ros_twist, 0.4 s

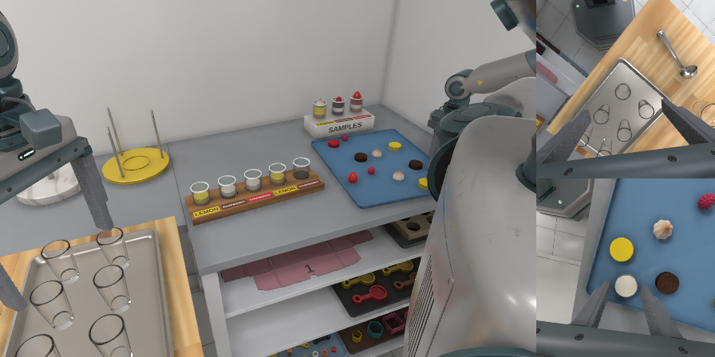R 57 -731 38, 0 0 -100, 72 -69 0, 54. L 551 113 315, 0 0 -100, 0 100 0, 128. Base. Camera 182 308 637, 33 -76 -56, -93 -37 -4

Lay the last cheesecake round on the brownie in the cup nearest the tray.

right_twist: {linear: {x: 0.004, y: 0.002, z: -0.030}, angular: {x: 0.00, y: 0.00, z: 0.00}}
right_gripper: {position: 0.054}
left_twist: {linear: {x: 0.000, y: 0.000, z: 0.000}, angular: {x: 0.00, y: 0.00, z: 0.00}}
left_gripper: {position: 0.128}
cmd_vel: {linear: {x: 0.000, y: 0.000}, angular: {z: 0.000}}
